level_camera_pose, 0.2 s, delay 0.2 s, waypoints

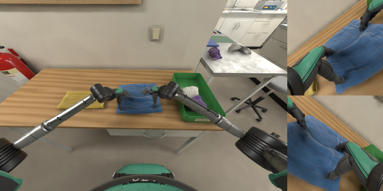R 58 478 383, -13 99 1, -12 -3 99, 96, tips 16 -9 123, 21 105 124, 4 105 125, -13 105 121, -28 103 103. L -128 477 369, 13 99 1, -10 2 -99, 96, tips 15 8 123, 21 -105 124, 4 -106 125, -13 -106 122, -28 -104 103. Base. Head 0 43. Camera 1317, 0 75 66, 100 0 0
R515619346487599501488497599096t500500500i500500500m500500500r500500500l500500500 L468619342513599501490502401096t500500500i500500500m500500500r500500500l500500500 B500500500 E500500

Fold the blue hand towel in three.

R515614346487599506488493599088t500505502i500494501m500495500r500495500l500498502 L468614342513599505490506401088t500495502i500504501m499505501r500505500l500502501
